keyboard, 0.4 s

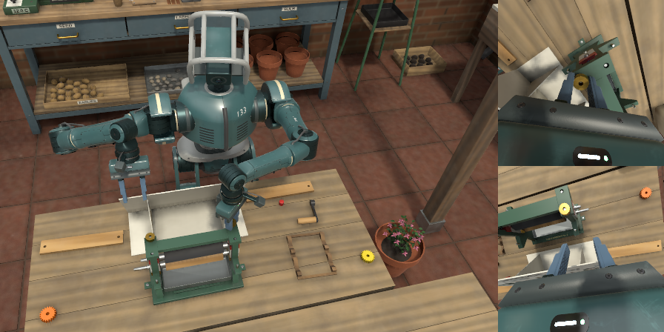R -292 1058 855, 10 91 -41, -97 0 -23, 46. L 2 1130 825, 2 100 -1, -49 0 -87, 26. Base. Camera 1372, 4 73 69, 100 -5 0

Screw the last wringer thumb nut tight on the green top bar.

L> d1 i1 e47 x3
